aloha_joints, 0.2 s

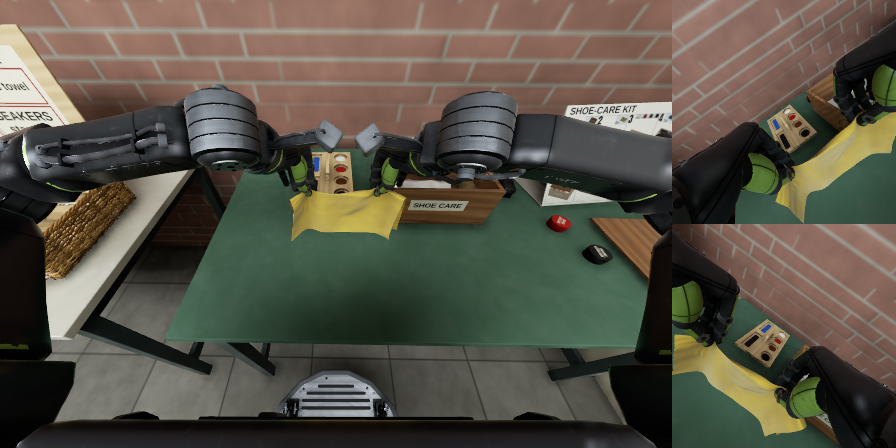R joints 98 44 -78 128 -117 84 -100, 443 -80 240, 11 15 -98, 98 12 13, 0, tips 16 44 122, 20 58 125, 4 56 125, -13 52 122, -28 54 109. L joints 98 38 -78 126 62 -85 83, 447 58 242, 12 -16 -98, -98 11 -14, 0, tips 15 -39 124, 21 -50 126, 4 -47 125, -13 -47 122, -28 -49 109. Torso joints 363. Base. Head 0 49. Camera 101 3 528, 66 0 -75, 0 -100 0
[1.718, 0.670, -1.365, 2.194, 1.080, -1.487, 1.446, 0.00, 0.015, -0.039, 0.124, 0.021, -0.050, 0.126, 0.004, -0.047, 0.125, -0.013, -0.047, 0.122, -0.028, -0.049, 0.109, 1.713, 0.767, -1.360, 2.236, -2.037, 1.458, -1.746, 0.00, 0.016, 0.044, 0.122, 0.020, 0.058, 0.125, 0.004, 0.056, 0.125, -0.013, 0.052, 0.122, -0.028, 0.054, 0.109, 0.363, 0.000, 0.000, 0.000, 0.001, 0.852]

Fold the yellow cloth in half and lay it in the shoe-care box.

[1.718, 0.674, -1.364, 2.195, 1.081, -1.486, 1.444, 0.00, 0.017, -0.055, 0.118, 0.020, -0.038, 0.120, 0.005, -0.043, 0.123, -0.013, -0.048, 0.122, -0.028, -0.049, 0.109, 1.713, 0.763, -1.360, 2.234, -2.038, 1.459, -1.744, 0.00, 0.017, 0.054, 0.118, 0.020, 0.049, 0.122, 0.004, 0.052, 0.123, -0.013, 0.052, 0.122, -0.028, 0.054, 0.109, 0.363, -0.001, -0.048, 0.000, 0.001, 0.852]
